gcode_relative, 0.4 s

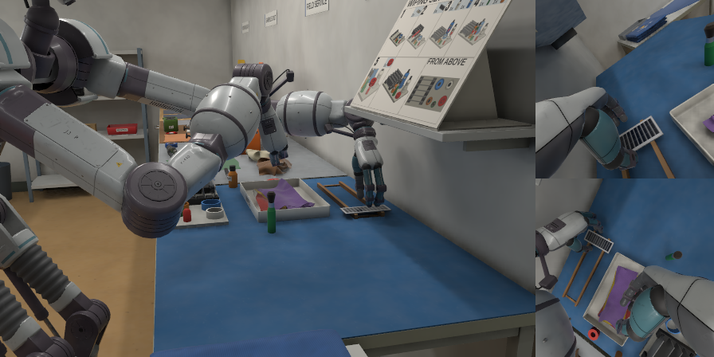R 640 285 196, -13 88 -46, 33 -40 -86, 28, tips 21 34 153, 30 82 155, 6 82 155. L 902 276 54, 1 -2 -100, -34 94 -2, 64, tips 22 -16 154, 30 -100 154, 6 -100 155. Base. Camera 847 -1097 455, -16 96 -25, 99 16 -2

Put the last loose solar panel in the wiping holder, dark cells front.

T1 G91 G1 X8.1 Y-0.2 Z-0.6 A1.1 B2.0 C-2.3 S27.9
T2 G91 G1 X0.5 Y-0.2 Z-3.0 A0.0 B0.0 C0.0 S63.6
